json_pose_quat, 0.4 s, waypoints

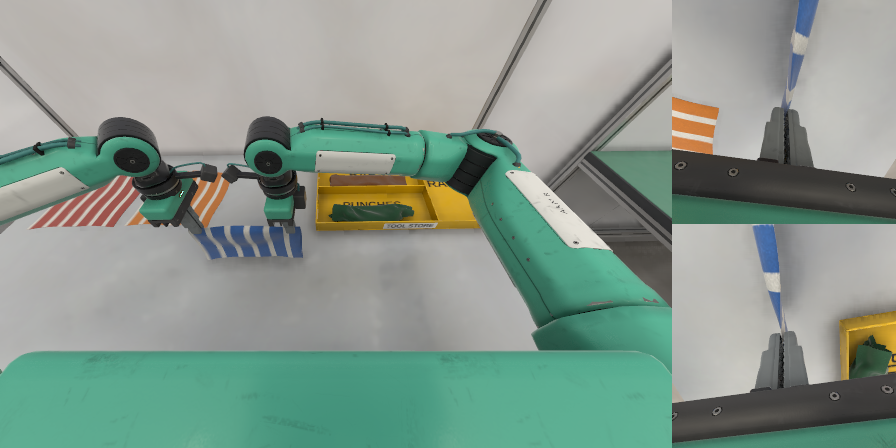R 444 107 942, 0 0 -100, 100 2 0, 2. L 441 324 943, 0 0 -100, -100 -3 0, 2. Base. Head 0 52. Camera 130 2 1356, 61 0 -79, 0 -100 0
{"right": {"position": [0.444, 0.107, 0.942], "rotation": [0.000, 0.700, 0.714, 0.001], "gripper": 0.002}, "left": {"position": [0.441, 0.324, 0.943], "rotation": [0.001, 0.717, -0.697, 0.002], "gripper": 0.002}, "base": [0.000, 0.000, 0.000], "head": [0.000, 0.906]}

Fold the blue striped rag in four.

{"right": {"position": [0.460, 0.108, 0.922], "rotation": [-0.006, 0.703, 0.711, -0.006], "gripper": 0.000}, "left": {"position": [0.456, 0.324, 0.923], "rotation": [0.005, 0.717, -0.697, -0.001], "gripper": 0.000}, "head": [0.001, 0.906]}
